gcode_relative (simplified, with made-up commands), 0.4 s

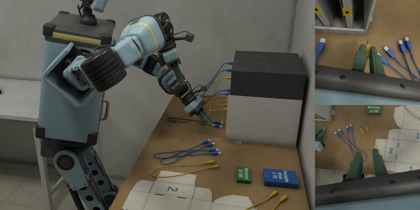R 375 -298 1217, 38 -1 -92, -1 -100 1, 22. L 535 -43 925, 62 -34 -70, -48 -88 0, 10. Base. Camera 222 -1498 1632, 5 92 -39, 100 -6 -2

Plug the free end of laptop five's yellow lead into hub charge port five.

T2 G91 G1 X10.1 Y5.2 Z83.6 A-0.1 B-0.1 C6.2 S0.0
